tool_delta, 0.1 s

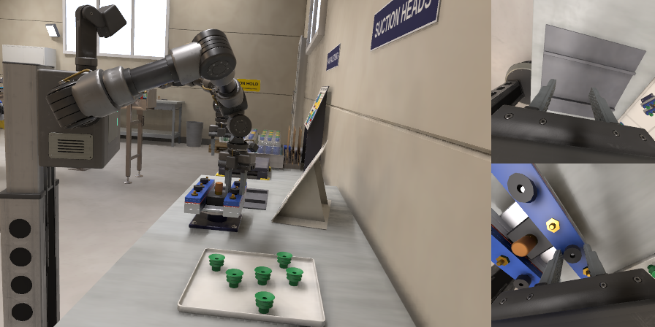R -12 323 1313, 0 100 0, 90 0 -43, 39. L -87 284 1796, 0 100 0, 100 0 -9, 61. Base. Camera 450, 1 18 98, 100 -7 0

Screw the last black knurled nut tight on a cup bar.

R500500500500500440500 L500500500500500500500 B500500500
